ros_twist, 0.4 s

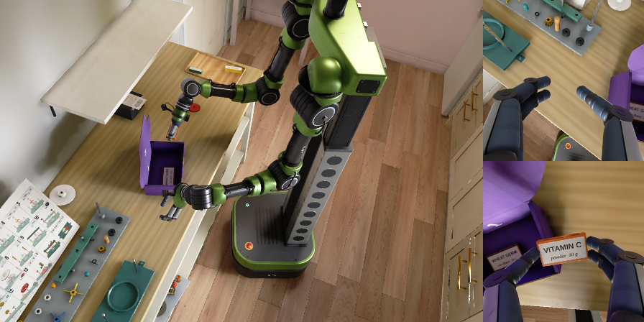R 566 -95 978, 26 -3 -96, -26 -97 -4, 71, tips 0 -45 145, 12 42 146, -12 44 146. L 569 329 1002, 58 10 -81, 18 -98 0, 39, tips 0 29 145, 12 -28 146, -12 -28 146. Base. Camera 420 1127 2434, -9 -59 -80, -100 3 9

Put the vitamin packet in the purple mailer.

right_twist: {linear: {x: 0.008, y: 0.236, z: -0.015}, angular: {x: -0.04, y: 0.18, z: 0.23}}
right_gripper: {position: 0.056}
right_thumb: {thumb_x: 0.000, thumb_y: 0.000, thumb_z: 0.000}
right_index: {index_x: 0.000, index_y: 0.000, index_z: 0.000}
right_middle: {middle_x: 0.000, middle_y: 0.000, middle_z: 0.000}
left_twist: {linear: {x: 0.000, y: 0.001, z: 0.000}, angular: {x: 0.00, y: 0.00, z: 0.00}}
left_gripper: {position: 0.039}
left_thumb: {thumb_x: 0.000, thumb_y: 0.000, thumb_z: 0.000}
left_index: {index_x: 0.000, index_y: 0.000, index_z: 0.000}
left_middle: {middle_x: 0.000, middle_y: 0.000, middle_z: 0.000}
cmd_vel: {linear: {x: 0.000, y: 0.000}, angular: {z: 0.000}}
